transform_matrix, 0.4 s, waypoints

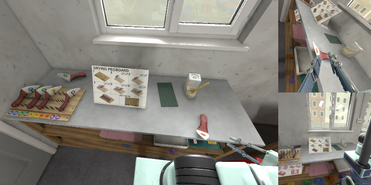R 249 -345 118, 66 65 -38, 62 -18 76, 28. Base. Head 6 49. Camera -2 143 762, 66 7 -75, 10 -99 0
matrix: -0.431 0.619 0.656 0.249 0.734 -0.181 0.654 -0.345 0.524 0.764 -0.377 0.118; gripper: 0.028
base: 0.000 0.000 0.000
head: 0.101 0.852

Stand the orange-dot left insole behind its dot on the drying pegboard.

matrix: -0.431 0.620 0.656 0.249 0.734 -0.181 0.654 -0.346 0.524 0.764 -0.377 0.117
base: 0.000 0.039 0.000
head: 0.098 0.850
